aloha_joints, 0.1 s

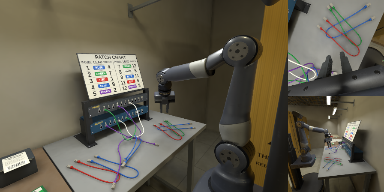R joints 4 7 94 -16 66 52, 441 -87 1021, 21 -27 -94, -79 -62 1, 24. Torso joints 404. Base. Camera -25 585 1298, 66 -71 -22, -74 -68 -3
[0.078, 0.115, 1.647, -0.282, 1.158, 0.909, 0.21, 0.404, 0.000, 0.000, 0.000]

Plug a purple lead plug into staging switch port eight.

[-0.002, 0.159, 1.619, -0.357, 1.245, 1.275, 0.21, 0.404, 0.000, 0.000, 0.000]
